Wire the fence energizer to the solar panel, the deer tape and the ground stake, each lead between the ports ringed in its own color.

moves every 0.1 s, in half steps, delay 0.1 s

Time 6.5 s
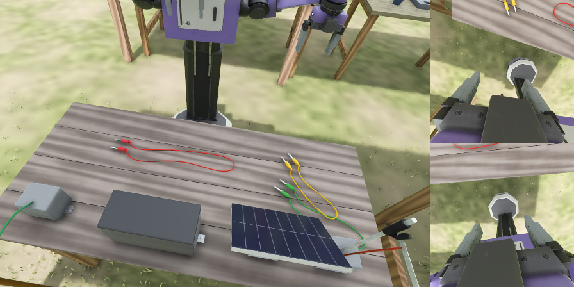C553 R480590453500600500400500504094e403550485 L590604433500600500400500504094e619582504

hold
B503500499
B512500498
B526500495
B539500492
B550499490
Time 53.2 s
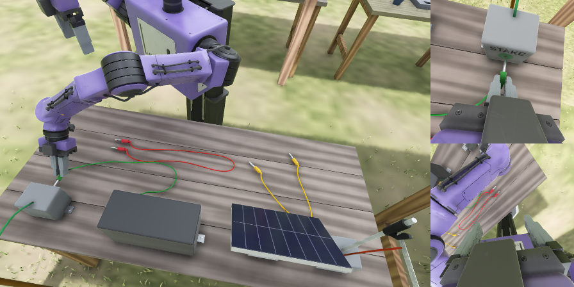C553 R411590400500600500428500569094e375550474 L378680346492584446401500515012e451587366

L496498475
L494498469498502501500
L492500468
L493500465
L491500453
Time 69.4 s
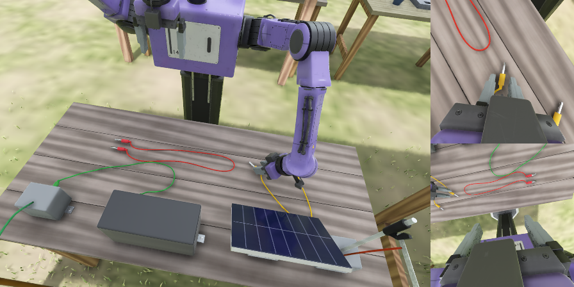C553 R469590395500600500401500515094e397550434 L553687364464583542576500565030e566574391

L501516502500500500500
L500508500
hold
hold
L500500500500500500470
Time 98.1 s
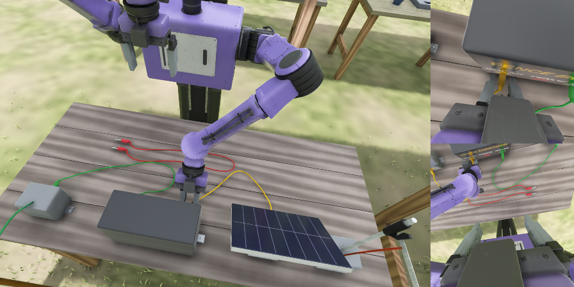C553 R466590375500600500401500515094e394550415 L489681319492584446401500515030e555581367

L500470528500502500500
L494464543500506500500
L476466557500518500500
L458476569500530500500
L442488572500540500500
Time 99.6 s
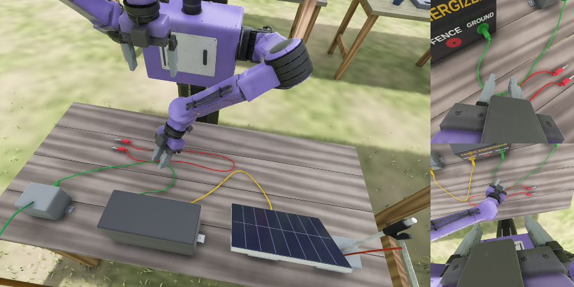C553 R466590375500600500401500515094e394550415 L457674360456584467441500580030e544575368

L433500573500546500500
L433500573500546500500e448500505
L433500573500548500500
L434502575501548502500
L436502574501548502500
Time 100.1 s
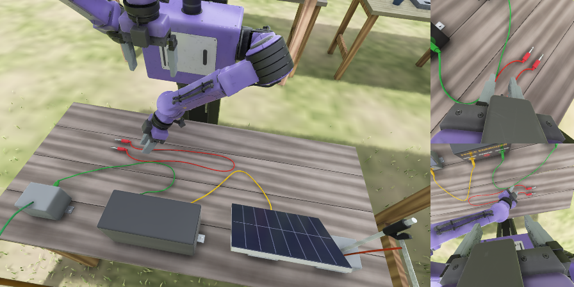C553 R466590375500600500401500515094e394550415 L443674375448584483470500595030e534575369

L436502571501546502500e437496520
L435504567500542500500e438504518
L440510553500534500500
L446518538500524500500
L457522519
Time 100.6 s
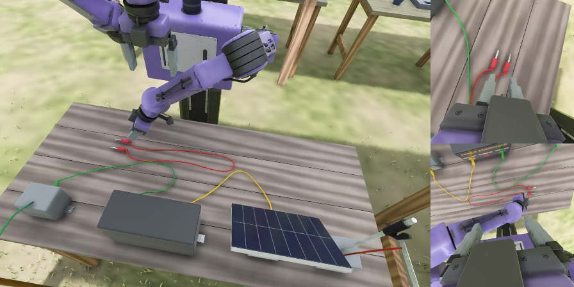C553 R466590375500600500401500515094e394550415 L428676390446584502503500600030e520575373

L468522508
L481514502
hold
hold
hold
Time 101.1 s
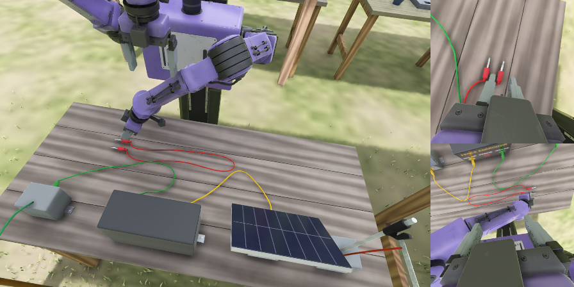C553 R466590375500600500401500515094e394550415 L422679393446584505509500600030e513579375

hold
L496510498500504500500
L490520497
L485536497500506500500
L484542500500506500500
L489544499500506500500
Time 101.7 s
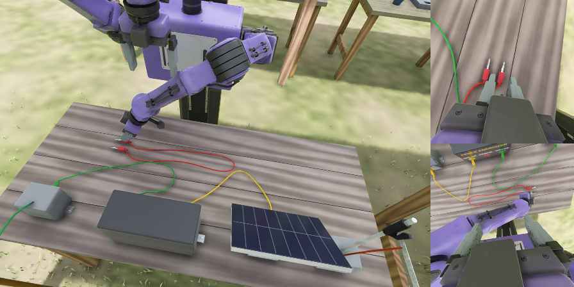C553 R466590375500600500401500515094e394550415 L420682392446584506511500599030e512581375

L494536499e494538492
L499526498e506532488
L502516499e508528488
hold
L500504500
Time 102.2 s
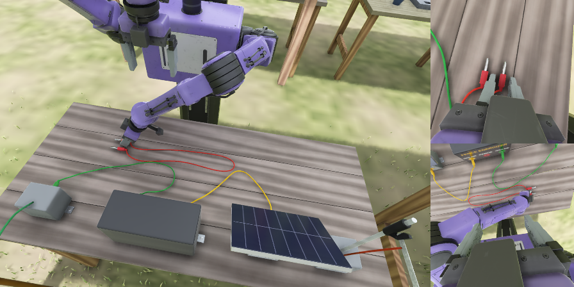C553 R466590375500600500401500515094e394550415 L419690392446584507513500599030e510589373

hold
L500500500500500500470
hold
hold
hold
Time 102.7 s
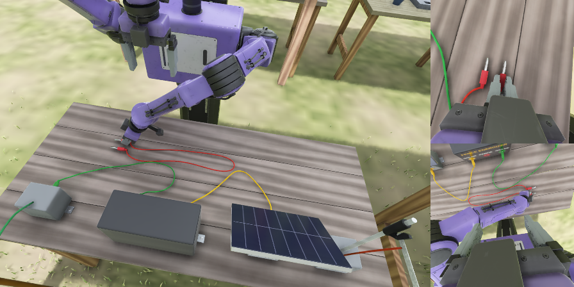C553 R466590375500600500401500515094e394550415 L419691392446584507513500599012e510590373

L500498500
L500490500
L500478500
L503462500
L510450497500498500500
L536448487500490500500
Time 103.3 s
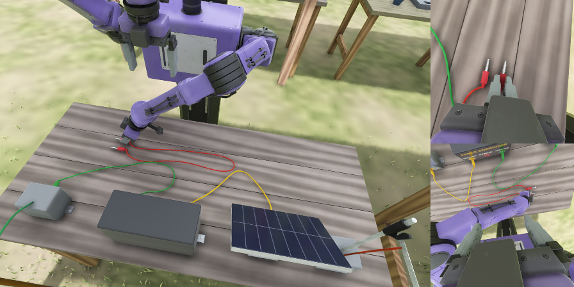C553 R466590375500600500401500515094e394550415 L419686392446584507513500599012e512586373

L564456477500484500500
L594472467500478500500e584464477
L613484462500474500500e604482471
L620492458500470500500e620494468
L623496459500470500500e622502477
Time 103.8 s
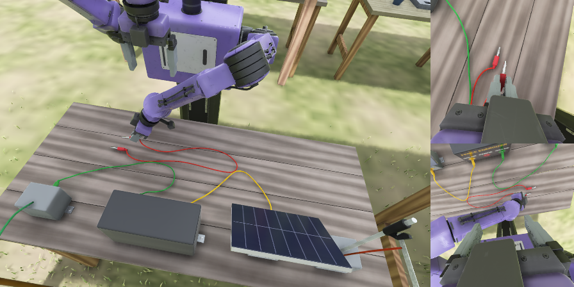C553 R466590375500600500401500515094e394550415 L434678387445584500501500600012e526579370

L622496457502470499500e624502486
L623498459502470499500
L623498456502470499500
L624498457500470500500
L626498456499470498500e625500531
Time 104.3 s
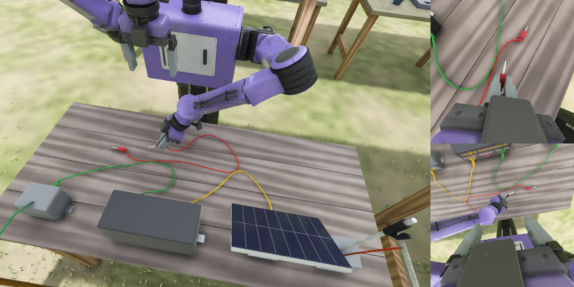C553 R466590375500600500401500515094e393550415 L464677376447584487476500597012e559579368

L624498457499470498500e625500541
L626498456500468497500e622498554
L626498456500470497500e616496566
L626498456500470497500
L624498457500470497500
